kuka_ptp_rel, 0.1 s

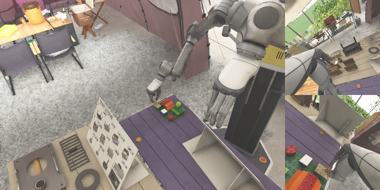R joints -33 44 -9 112 10 -37 39, 329 -504 73, 1 0 -100, 98 -19 1, 8, tips 16 34 134, 18 67 135, 7 49 68, -11 47 60. L joints 91 44 -59 110 66 -97 80, 659 45 623, 0 0 -100, -100 0 0, 104, tips 9 10 133, 25 -112 135, 7 -113 135, -11 -113 131. Torso joints 841. Base. Camera 1090 192 1057, -51 -54 -67, -68 73 -7

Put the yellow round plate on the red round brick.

R: PTP_REL {A1 -0.60, A2 0.79, A3 0.57, A4 1.64, A5 0.47, A6 -0.98, A7 0.37}
R: GRIP(9.4)
R: SET_middle({middle_x 0.0, middle_y 0.0, middle_z 2.0})
R: SET_ring({ring_x 0.0, ring_y -2.0, ring_z 3.0})
